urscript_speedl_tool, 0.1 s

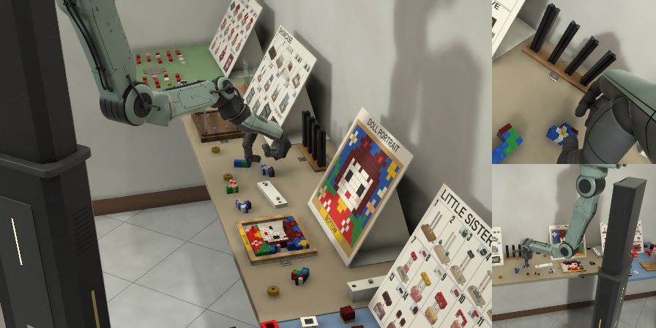R 18 901 1922, 2 100 0, 99 -2 14, 20, tips 22 29 129, 23 84 130, 8 52 90, -13 49 79. Base. Camera 940, -2 43 90, 100 5 0

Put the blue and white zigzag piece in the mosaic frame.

speedl(in_tool([-0.001, -0.001, 0.060, 0.00, 0.00, 0.00]), a=5)
rq_move(212)
set_thumb([0.000, 0.000, 0.000])
set_index([0.000, 0.000, 0.000])
set_middle([0.000, 0.000, 0.000])
set_ring([0.000, 0.000, 0.000])
set_base([0.000, 0.000, 0.00])
